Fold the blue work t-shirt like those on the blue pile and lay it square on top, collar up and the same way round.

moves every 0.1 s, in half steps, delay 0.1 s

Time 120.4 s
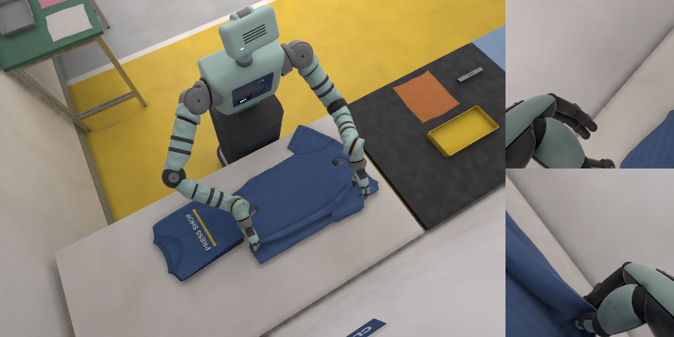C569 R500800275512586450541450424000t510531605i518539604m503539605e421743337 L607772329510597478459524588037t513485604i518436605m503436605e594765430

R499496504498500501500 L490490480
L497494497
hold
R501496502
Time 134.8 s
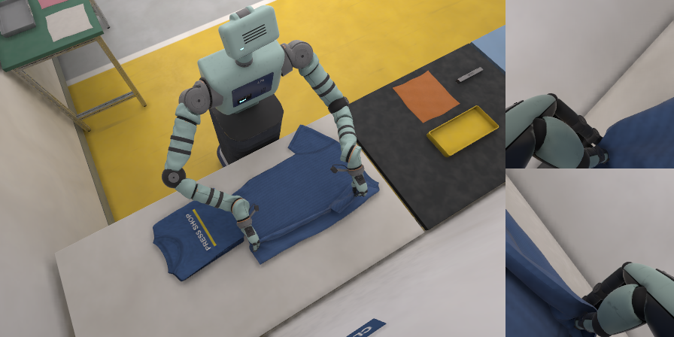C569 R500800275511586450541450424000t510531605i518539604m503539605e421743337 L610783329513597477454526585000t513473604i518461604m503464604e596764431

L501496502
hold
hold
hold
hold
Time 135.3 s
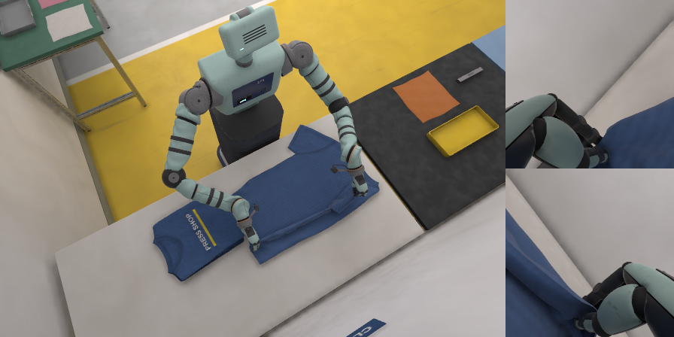C569 R500800275511586450541450424000t510531605i518539604m503539605e421743337 L610783329513597478454526585000t513473604i518461604m503464604e596764431

L493498513497500499500
L487496525493500498500
L480494538491500497500
L477496545490500495500
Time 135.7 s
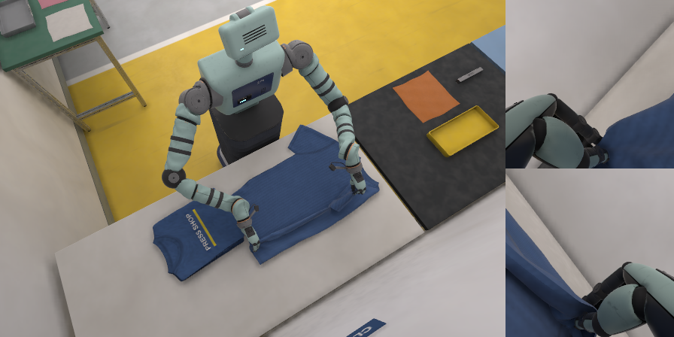C569 R500800275512586450541450424000t510531605i518539604m503539605e421743337 L608782332514596474454529584000t513473604i518461605m503464604e596766434

L475498548487500493500
L473498548487500493500
L475498548490500495500e495520550
L477502545490500495500e496516547
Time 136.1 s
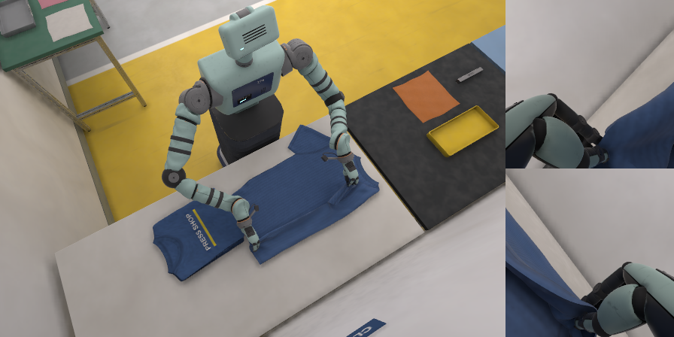C569 R500800275511586450541450424000t510531605i518539604m503539605e421743337 L603782341518593467455538581000t513473604i518461605m503464604e594772445

L475512541492500496500
L477522539494500495500
L479532538494500495500
L480540538493500498500
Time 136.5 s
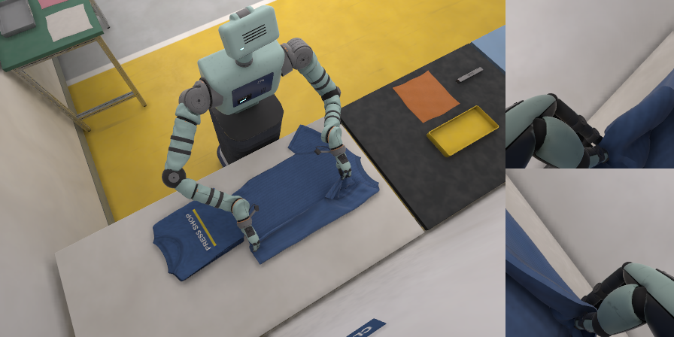C569 R500800275511586450541450424000t510531605i518539604m503539605e421743337 L598786351522589461457545578000t513473604i518461605m503464604e592777456

L483544533493500498500
L484544528495500497500
L486538523497500497500
L490528516
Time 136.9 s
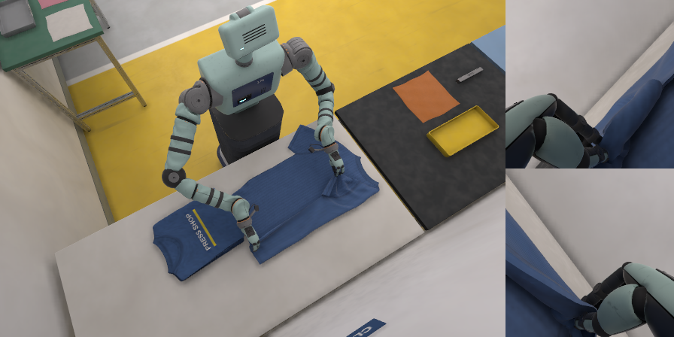C569 R500800275511586450541450424000t510531605i518539604m503539605e421743337 L594796357523587457458549576000t513473604i518461605m503464604e587781466

L496514508
hold
L501498502
hold
L501494502
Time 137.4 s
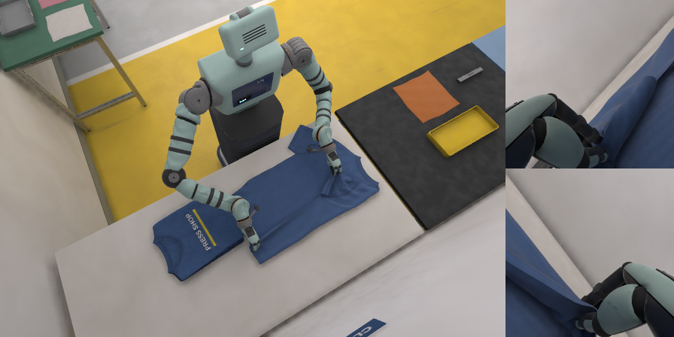C569 R500800275511586450541450424000t510531605i518539604m503539605e421743337 L594799359524587457458549576000t513473604i518461605m503464604e585782469

R501490502 L501484497
R500484500 L506470492
R501480497502500499500 L510456484e523484474
R503476495503500501500 L512446477503502501500e528480464
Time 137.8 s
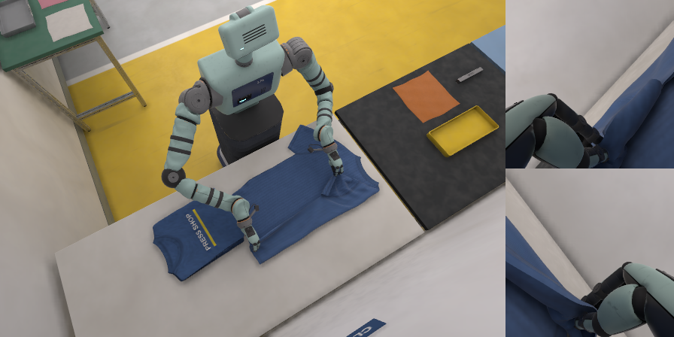C569 R500799274511586450541450424000t510531605i518539604m503539605e421742337 L594796357524587457458549576000t513473604i518461605m503464604e586782467

R505472494 L514440472e525480454
R506470492503500501500 L516440470503500501500e522480451
R507472489 L519442467503500501500
R508472487 L520446464503500501500
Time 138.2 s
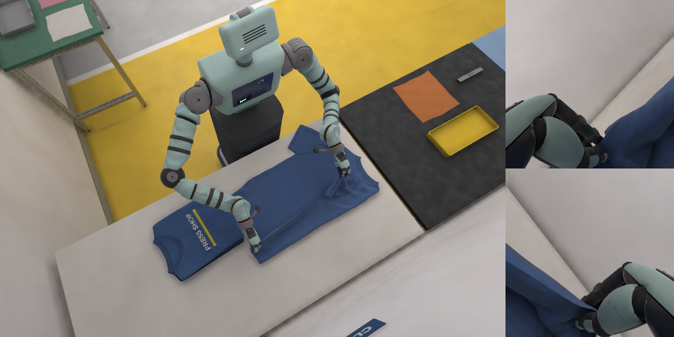C569 R501794273511587451542452423000t510531605i518539604m503539605e421739335 L598784351522588458458548577000t513473604i518461605m503464604e592777458

R508474487503500501500 L521452462504500501500
R510474484 L521456460505500503500
R509474482 L522460457505500503500
R512474479 L525462454505500503500
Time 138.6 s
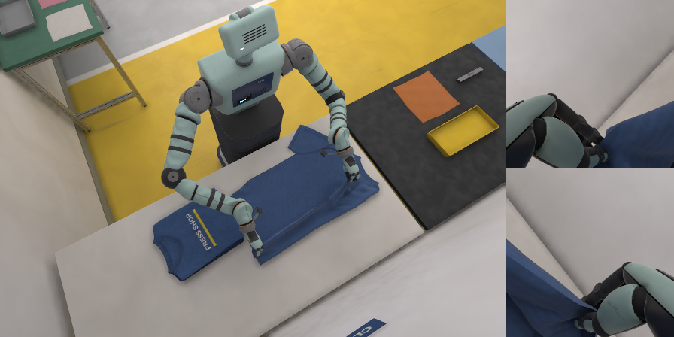C569 R504788269510588453542453422000t510531605i518539604m503539605e423735334 L603773341521590462457544579000t513473604i518461605m503464604e595772446

R515476474501500502500e527484492 L528464449506500505500
R516476472e532480490 L531466446506500505500
R518478471502500499500 L533470445506500505500
R518482469 L531478446505500503500
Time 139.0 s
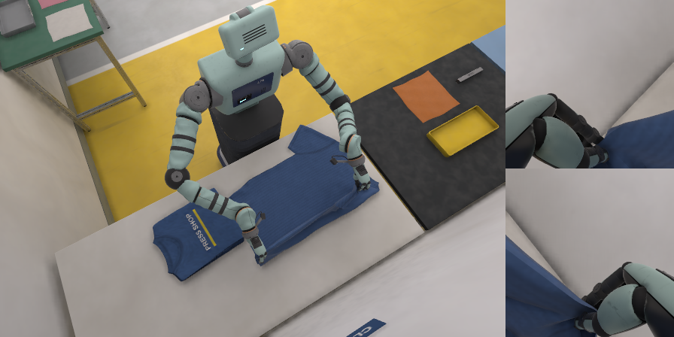C569 R507783262509588453542454422000t510531605i518539604m503539605e428732332 L609766329518592466456538581000t513473604i518461605m503464604e597764434

R518490469 L531494444504500501500
R518496469 L529510447
R514502477 L523522461
R506504492 L512530484497500499500
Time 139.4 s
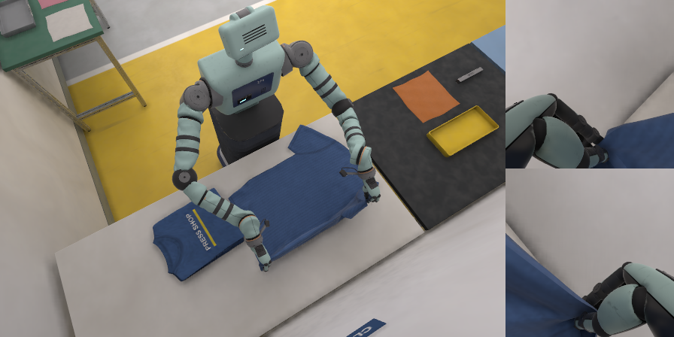C569 R511782256510588454542454422000t510531605i518539604m503539605e435731331 L615766318517594469455535582000t513473604i518461605m503464604e596755422

R495502512 L493530517492500496500
R486502528 L477526545490500495500
R479504538497500499500 L468524565490500495500e504548564
R476504543 L464526570492500494500e501548569
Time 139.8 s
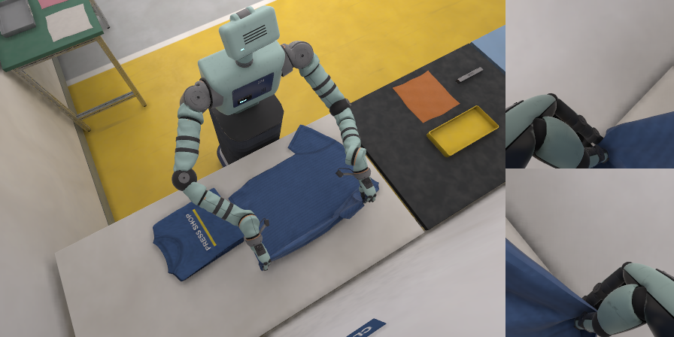C569 R510784257510588454542454422000t510531605i518539604m503539605e434732331 L614773321519592465456540581000t513473604i518461605m503464604e595760426

R477510541497500499500 L466532563492500496500e493546563
R481514533 L471536553493500498500e487540557
R482520531497500499500 L473540548493500498500e483536554
R482528531497500499500 L475544548494500495500e483534552
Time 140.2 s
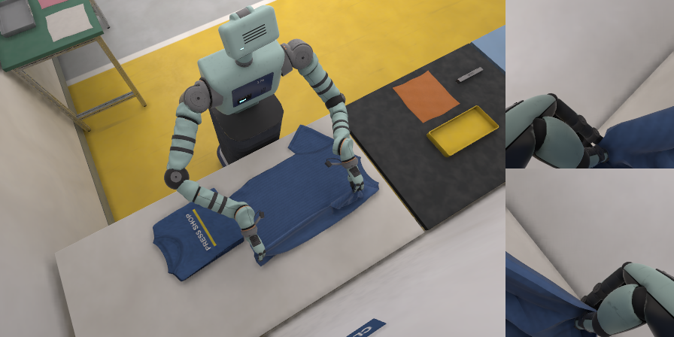C569 R505787266511587452542452423000t510531605i518539604m503539605e426735333 L607781334522589459458546578000t513473604i518460605m503464604e595771441

R484530530497500499500 L475546546494500495500e480532550
R486530528497500499500 L476546543495500497500
R487532525e494520508 L480546538
R488530523e495514506 L482542531
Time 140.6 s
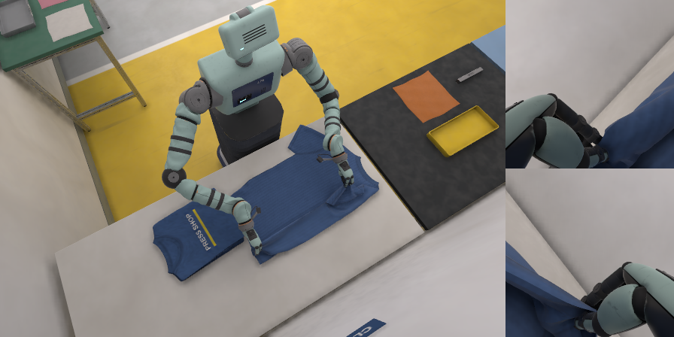C569 R502794272512586450541450424000t510531605i518539604m503539605e422740335 L602792344524586456459550576000t513472604i518460605m503464604e590778453

R490524516 L486534523
R493518511 L491524518
R496508508 L495512510
R497500505 L497502505
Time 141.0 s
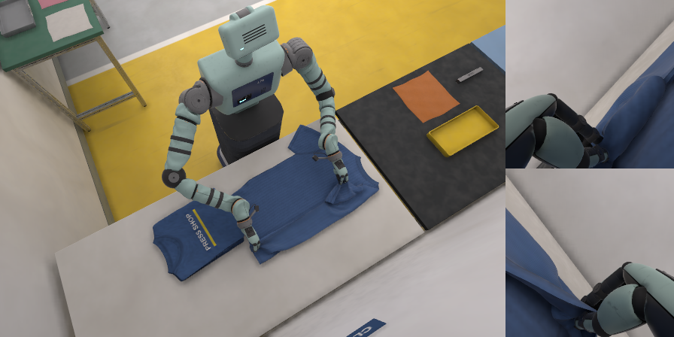C569 R500800275512586450541450424000t510531605i518539604m503539605e421743337 L599799348524586456459550576000t513472604i518460605m503464604e587781459

hold
hold
hold
R502488499 L501480497
R503480497 L504462492
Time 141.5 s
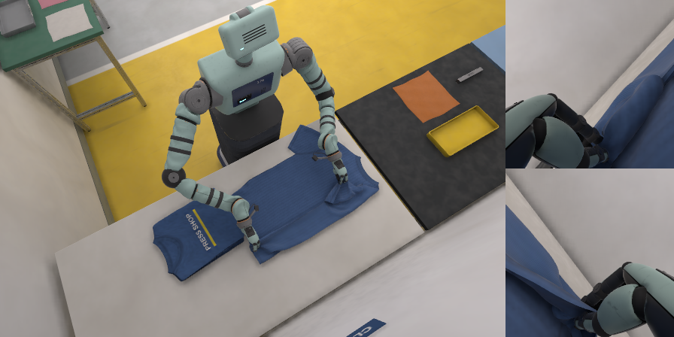C569 R500800275512586450541450424000t510531605i518539604m503539605e421743337 L599799348524587456459550576000t513472604i518460605m503464604e586781459

R505472494 L507446487
R505466490501500502500 L509432481501500502500
R507462487 L512428473503500501500e528472455
R510462486 L515430468
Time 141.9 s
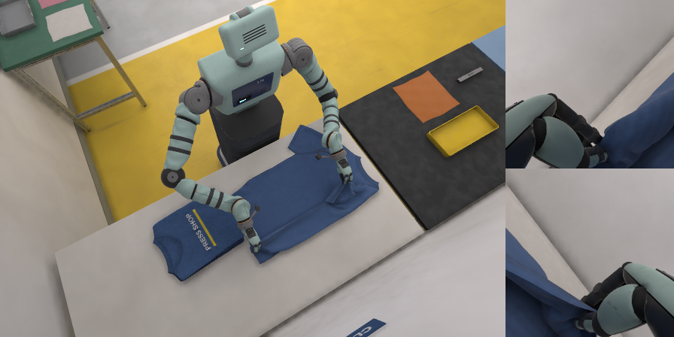C569 R501794273511586451542451424000t510531605i518539604m503539605e421740336 L601786344523587456458549576000t513472604i518460605m503464604e589779454

R512464484503500501500 L518434465503500501500
R511468482 L520442462
R510472480 L521450460
R512474479e522482491 L522458457500500500500
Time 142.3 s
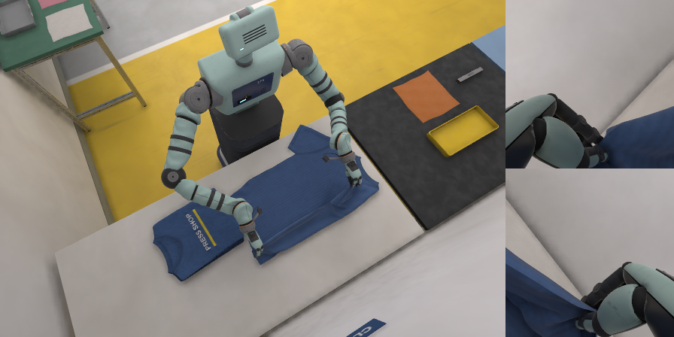C569 R504787268510587452542452423000t510531605i518539604m503539605e423736334 L605774336523588458458548577000t513472604i518460605m503464604e594772443

R514476477500500500500 L527466452
R515478474 L531470444497500499500
R516480472 L533474439
R518484469 L535480439495500497500
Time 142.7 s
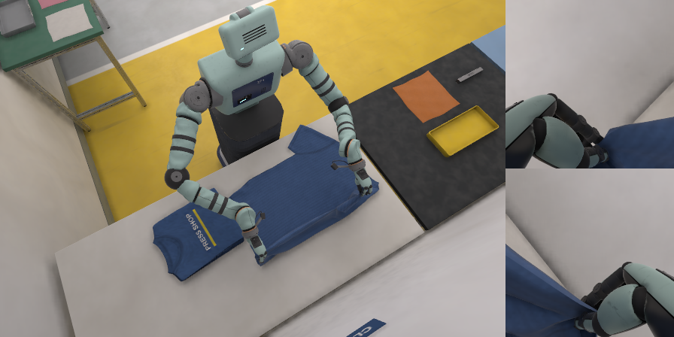C569 R507783262510587452542452423000t510531605i518539604m503539605e428732332 L611767324523588458458548577000t513472604i518460605m503464604e596765432

R518488469 L536486440495500497500
R516494472 L532494444495500497500
R517498474497500499500 L532510448492500494500
R515504474 L529526453490500495500
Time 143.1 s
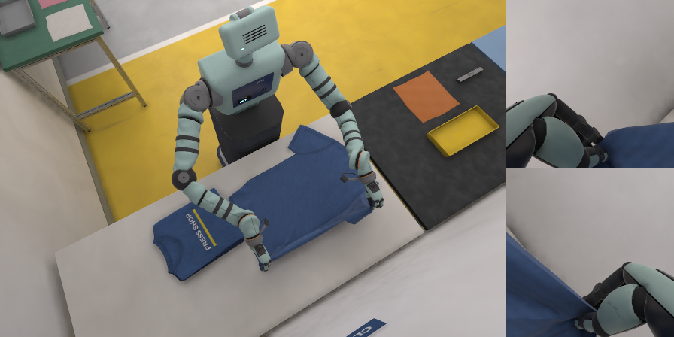C569 R511782255510587452542452423000t510531605i518539604m503539605e434732331 L619765310524586455459551575000t513472604i518460605m503464604e595757421

R514510477496500499500 L527538458490500495500
R512512479 L526544462490500495500
R510512484497500499500 L521542472492500494500
R507508489 L512532484
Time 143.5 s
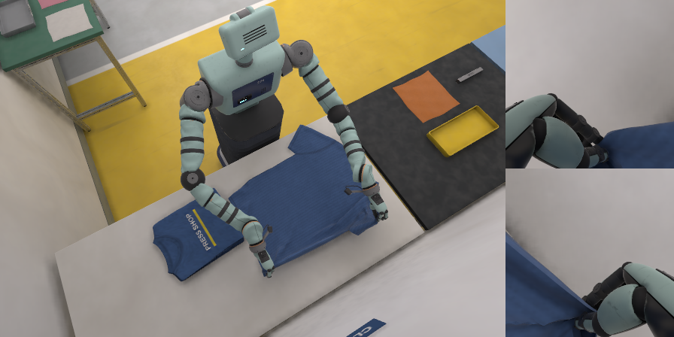C569 R514784250511586450542451424000t510531605i518539604m503539605e442735331 L625773301527582450460557572000t513472604i518460605m503464604e590752413

R503502497 L504516492497500499500
hold
hold
hold
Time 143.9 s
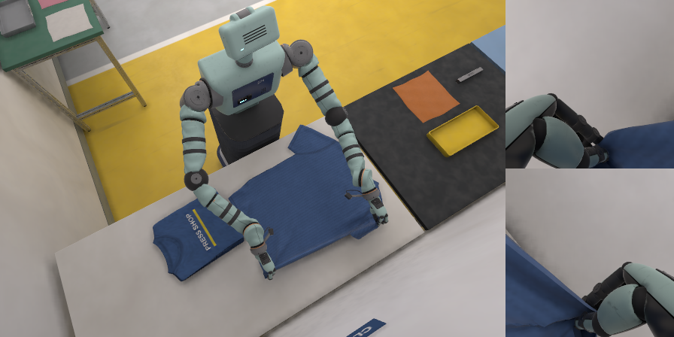C569 R515786248511586450542450424000t510531605i518539604m503539605e445736332 L626778298528581448461559571000t513472604i518460605m503464604e587751409

L497498505
hold
hold
R499496503
hold
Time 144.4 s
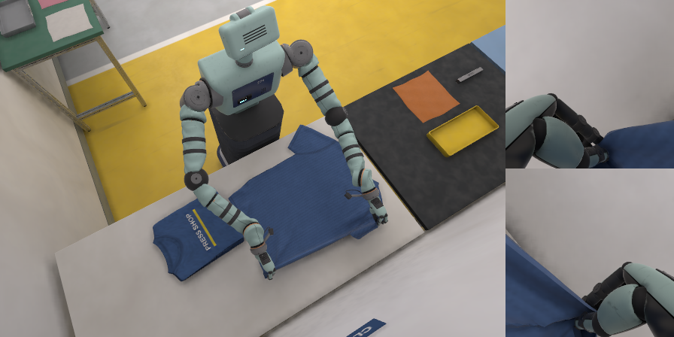C569 R515786248511586450542450424000t510531605i518539604m503539605e445736332 L626778298528581448461559571000t513472604i518460605m503464604e587751409

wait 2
R496492508 L493486513
R493488513 L487476525503500501500
R489482518502500499500 L480472538505500503500e526516536
R486480523e480484496 L475468546508500504500
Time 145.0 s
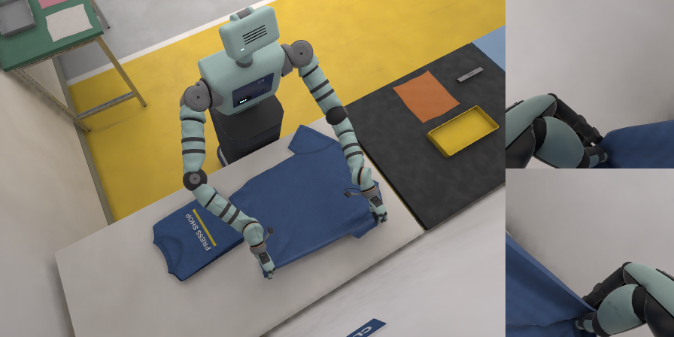C569 R514785249511586450542450424000t510531605i518539604m503539605e443736332 L625776300528581449461558571000t513472604i518460605m503464604e589753412

R486484528503500501500e478484497 L470470551508500504500
R484488530e478490497 L469476554508500504500
R484492530503500501500 L469486554508500506500
R482496531 L469494554508500504500
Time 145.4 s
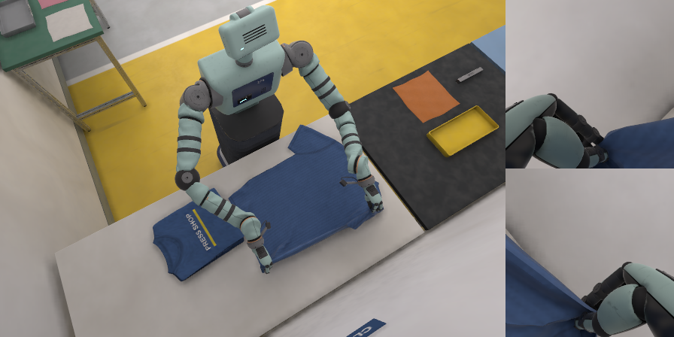C569 R511782254511587451542451423000t510531605i518539604m503539605e436732331 L619771311526585454459553574000t513472604i518460605m503464604e594758422

R481502533 L469504556505500503500
R480506536 L468514558503500503500
R480510536 L468522558503500503500
R481514533 L469526556
